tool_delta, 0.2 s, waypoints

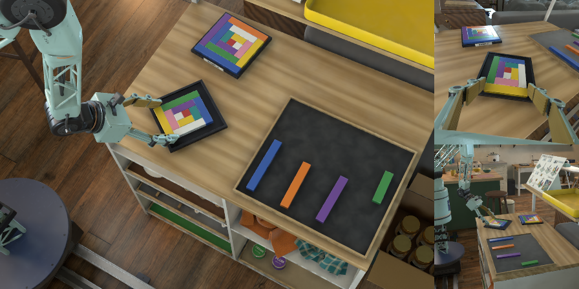R -277 1477 828, 65 69 31, 43 0 -90, 123. Base. Camera 2293, -7 89 45, 100 8 0

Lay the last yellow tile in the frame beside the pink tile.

R499500501500500500515 B500500500
